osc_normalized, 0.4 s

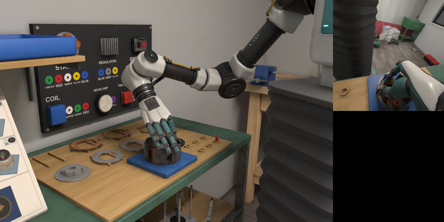R 328 -290 81, -35 6 -94, 10 99 2, 49, tips 19 34 125, 20 57 126, 4 139 114, -16 134 108, -35 118 91. Base. Camera 654 476 405, -36 -89 -27, -93 37 1

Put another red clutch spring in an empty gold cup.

[0.003, -0.005, -0.052, 0.065, -0.008, 0.001, 0.29, 0.000, 0.000, 0.000, 0.000, 0.000, 0.000, 0.000, 0.000, 0.000, 0.000, 0.000, 0.000, 0.000, 0.000, 0.000, 0.000, 0.000, 0.000]
